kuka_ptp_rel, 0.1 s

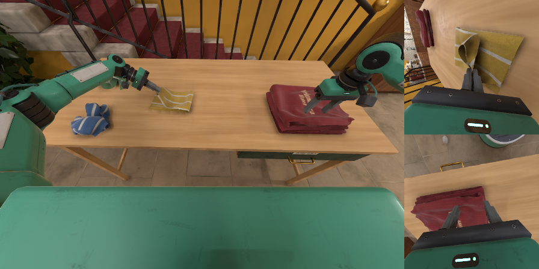R joints 84 80 -75 119 91 -95 39, 475 -426 1005, 8 0 -100, 1 100 0, 60. L joints 78 42 -89 61 137 -69 -3, 725 240 891, -1 -77 -64, 12 63 -77, 3. Torso joints 603. Base. Head 0 57. Camera 125 -1 1380, 54 0 -84, 0 -100 0

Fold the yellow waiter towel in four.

L: PTP_REL {A1 -0.35, A2 0.00, A3 0.13, A4 -0.47, A5 0.01, A6 -0.20, A7 -0.52}
L: GRIP(5.1)
